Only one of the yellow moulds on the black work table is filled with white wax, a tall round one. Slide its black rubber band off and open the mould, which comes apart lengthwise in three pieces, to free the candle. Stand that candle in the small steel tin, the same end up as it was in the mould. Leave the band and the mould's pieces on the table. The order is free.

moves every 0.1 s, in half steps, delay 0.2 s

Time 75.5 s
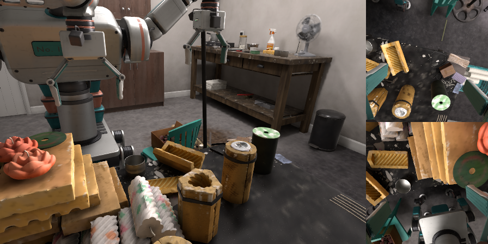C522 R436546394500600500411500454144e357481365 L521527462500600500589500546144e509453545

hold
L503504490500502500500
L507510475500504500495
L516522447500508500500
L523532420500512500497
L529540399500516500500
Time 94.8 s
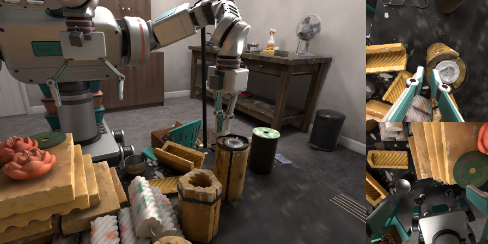C522 R436546394500600500411500454144e357482365 L529568401500600500560500420015e530479482

hold
hold
L500500500500500500484
hold
hold
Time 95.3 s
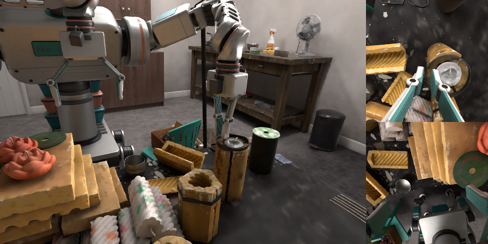C522 R436546394500600500411500454144e357481365 L529569401500600500560500420015e530480482

hold
L500500500
L500488500
L500476500
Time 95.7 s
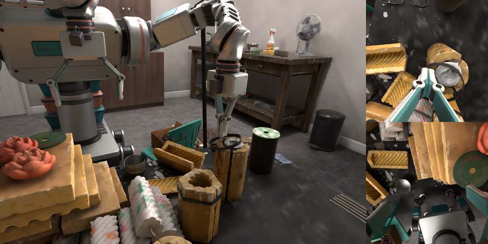C522 R436546394500600500411500454144e357482365 L529569401500600500560500420000e530480482

L500460500
L500452500
L500450500
L500454500
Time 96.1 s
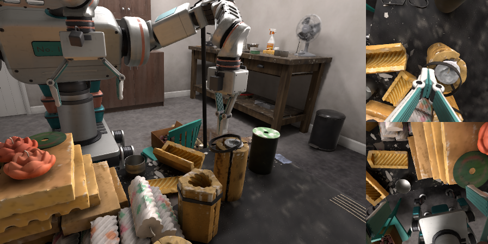C522 R436546394500600500411500454144e357481365 L529564401500600500560500420000e529478483

L500468500
hold
hold
hold
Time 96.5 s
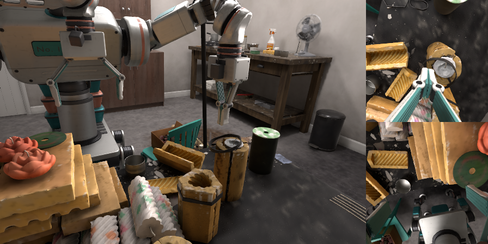C522 R436546394500600500411500454144e357481365 L529558401500600500560500420000e528475484

L510504483500492500518e502516484
L522506462500482500500e500528464
L539514438500470500500e498546443
L549518423500464500500e492556427
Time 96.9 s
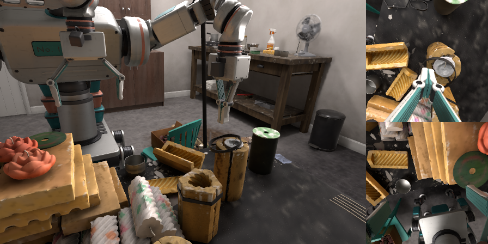C522 R436546394500600500411500454144e357482365 L530558399500600500563500422018e528477482

L546520427500466500500e490558428
L537524440500472500500e490556441
L524532462500482500500e498552464
L514538479
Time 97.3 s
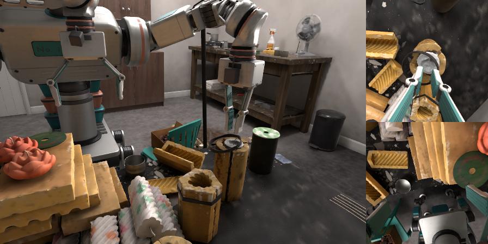C522 R436546394500600500411500454144e357481365 L536560388500600500575501434018e527486470

L507540493498496498500
L502536498
L500526500
hold
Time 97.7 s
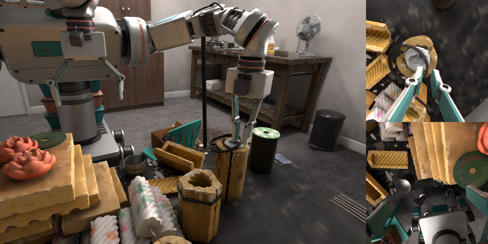C522 R436546394500600500411500454144e357481365 L539567385500600500579500439018e527491467

L500506500
hold
hold
L500500500500500500482
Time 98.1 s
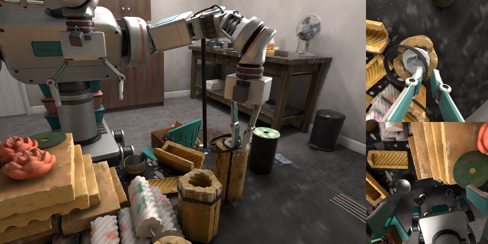C522 R436546394500600500411500454144e357482365 L539569385500600500579500439018e527492468

L500500500
hold
hold
hold
hold
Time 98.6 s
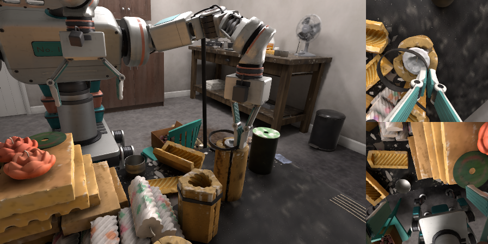C522 R436546394500600500411500454144e357482365 L539569385500600500579500439003e527492468

L500494500
L502484502
L504470502
L504460502
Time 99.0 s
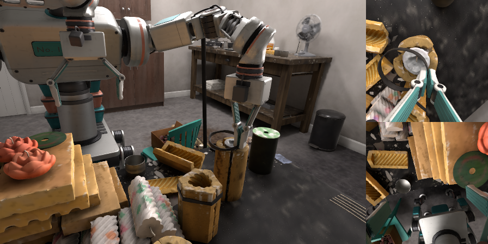C522 R436546394500600500411500454144e357482365 L539568385500600500579500439002e527491468

L504452500
L502450500
L500458500
L500472500
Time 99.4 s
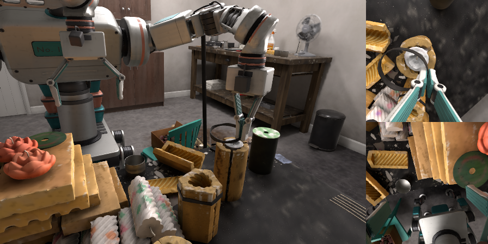C522 R436546394500600500411500454144e357482365 L540560385500600500579500439002e527488468

hold
hold
hold
hold
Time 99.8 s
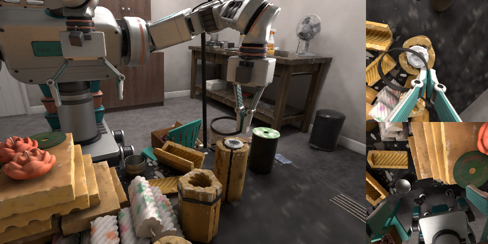C522 R436546394500600500411500454144e357482365 L540558385500600500579500439002e526486468

L500500518
L502502540
L504502575e536500578
L505502601500500502500
L505504621
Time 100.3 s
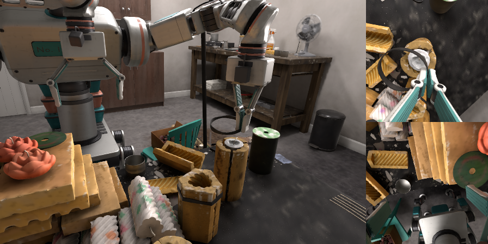C522 R436546394500600500411500454144e357482365 L540558390501600500579499439002e529486474

L506510627
L504530625
L503554615
L504586593e523552585
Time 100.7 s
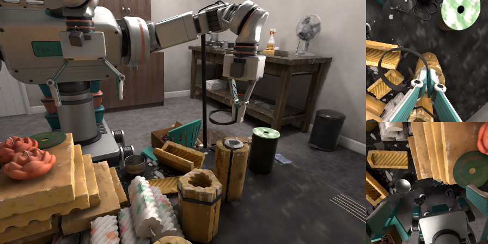C522 R436546394500600500411500454144e357482365 L541560412500600499579499439002e535487495

L503608569
L503624547
L502628534
L501626530
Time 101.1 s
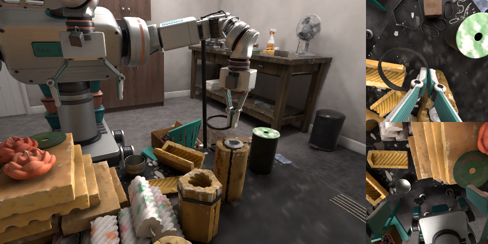C522 R436546394500600500411500454144e357482365 L541575423500600500579500439002e539495506

L501622528e507550511
L500610522
L500592514
L499576506
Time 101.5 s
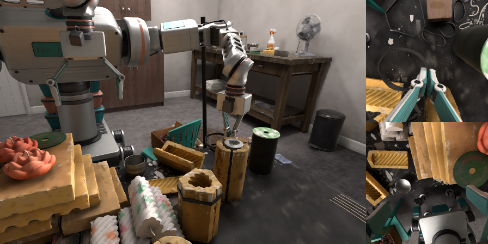C522 R436546394500600500411500454144e357482365 L541595428500600501579501439002e540503507

L500568502
L500562500e498508478
L500552500
L500534500
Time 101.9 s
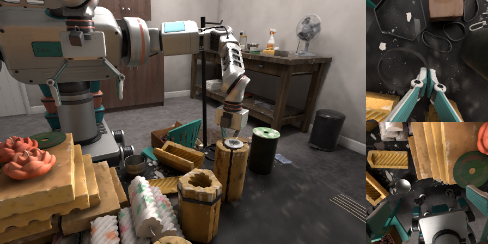C522 R436546394500600500411500454144e357482365 L541607429500600500579501439002e540507505

L500518502500500500512
hold
hold
L500498500
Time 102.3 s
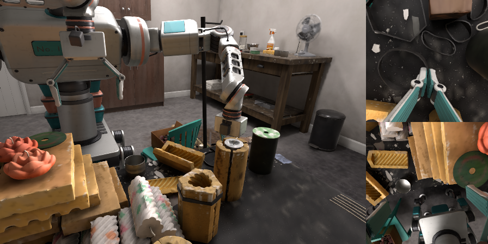C522 R436546394500600500411500454144e357482365 L541612429500600500579500439014e540507503

hold
hold
L500480500
L500458500500500500506
L498426498500504500500
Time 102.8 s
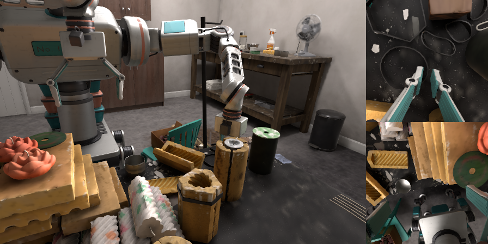C522 R436546394500600500411500454144e357481365 L541612429500600500579500439018e540507503

L498404496500510500513
L497384494500518500500
L497372492500524500508e496460522
L495364489500528500500e494458515
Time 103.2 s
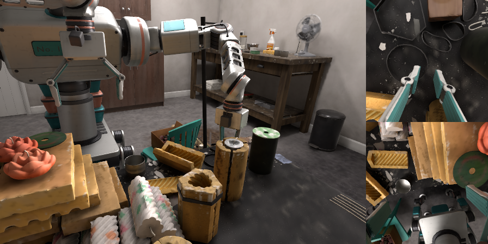C522 R436546394500600500411500454144e357481365 L541600428500600500577500437031e540501507

L495362487500530500509e493458507
L492364479502532500500e492456497
L487372468502534500516
L479396439502536500500
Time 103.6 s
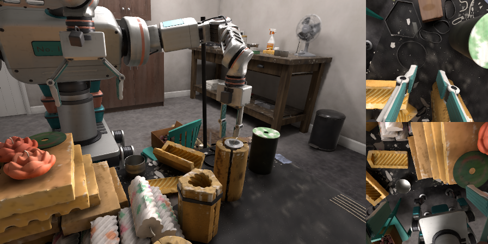C522 R436546394500600500411500454144e357482365 L541578426500600499567499425048e539494509

L470424410502538500517
L462460387500538500500
L457490377500538500512
L457508375500534500500e471502376
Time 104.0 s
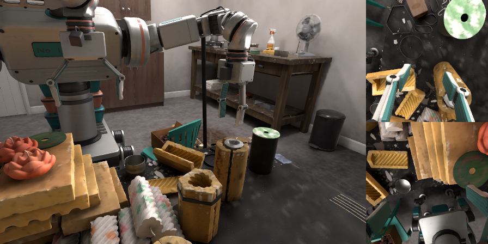C522 R436546394500600500411500454144e357482365 L537561416500600500550500413078e536487498

L459514381500530500505
L466512404498524500500
L476512429498518500500
L486508458
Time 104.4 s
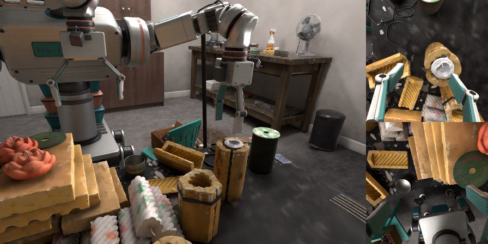C522 R436546394500600500411500454144e357481365 L530562396500600501532501405095e531487478

hold
hold
hold
hold
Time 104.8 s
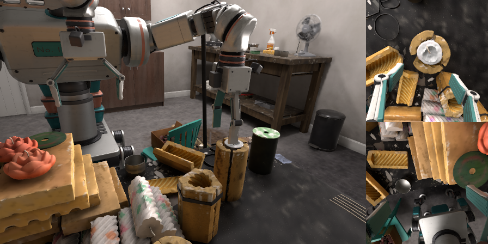C522 R436546394500600500411500454144e357482365 L528563389500600501527501404095e529488473

hold
hold
hold
L502500502
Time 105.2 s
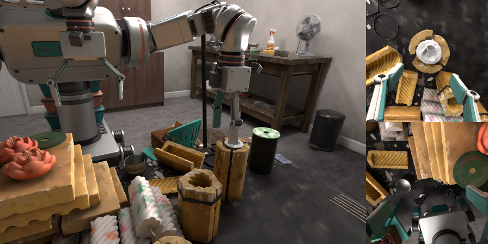C522 R436546394500600500411500454144e357482365 L528563389500600500527500404095e529488473

hold
hold
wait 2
L500516500500502500500
L500532500500504500497
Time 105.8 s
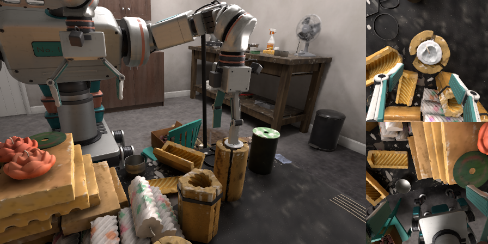C522 R436546394500600500411500454144e357482365 L528563390500600500527500404095e529488473

L500550500
L500558500500504500500
L500556500
L500552500
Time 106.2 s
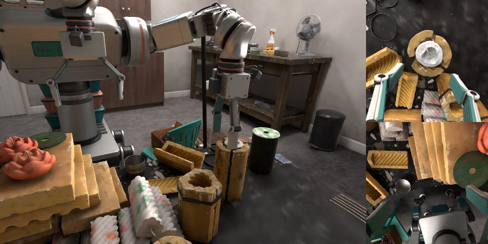C522 R436546394500600500411500454144e357482365 L528569390500600500525501403092e530491473

L500546500
L500540500
L500526500
hold
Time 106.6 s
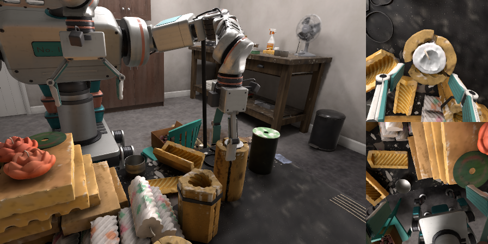C522 R436546394500600500411500454144e357482365 L528577390500600501524501403092e530494472

L500504500
hold
L500502500500500500472
hold
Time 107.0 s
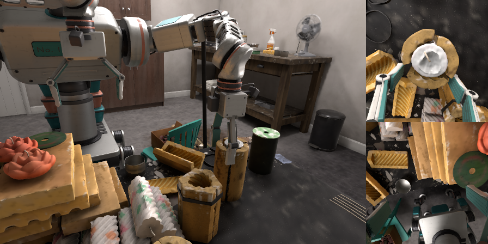C522 R436546394500600500411500454144e357482365 L528579390500600500524500403092e530495472

hold
hold
hold
hold
hold
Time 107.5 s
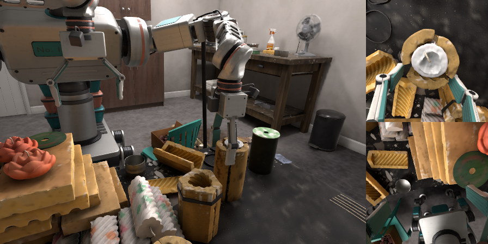C522 R436546394500600500411500454144e357482365 L528579390500600500524500403087e530495472

hold
hold
L496500500
L490500499
L486500496e500506500
